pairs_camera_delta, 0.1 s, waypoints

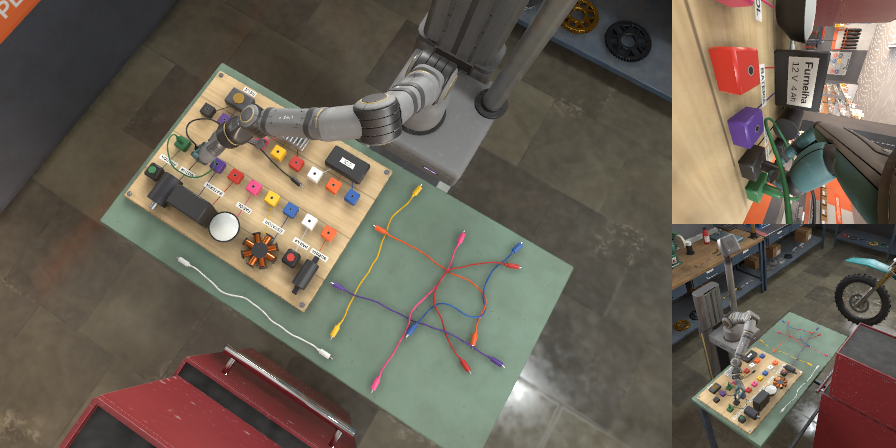R -358 -191 1190, -64 -22 74, -57 79 -25, 2, tips 13 28 104, 13 47 105, 6 38 53. Base. Camera 1159, 0 -24 -97

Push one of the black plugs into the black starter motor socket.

position x=-1 y=+1 z=+4 rotation rx=-0.1 ry=+3.4 rz=+13.9 grip=-2 thumb thumb_x=+3 thumb_y=+19 thumb_z=-7 index index_x=+4 index_y=-21 index_z=-10 middle middle_x=+0 middle_y=+0 middle_z=+0 | base forward=+0 left=+0 turn_left=+0.0
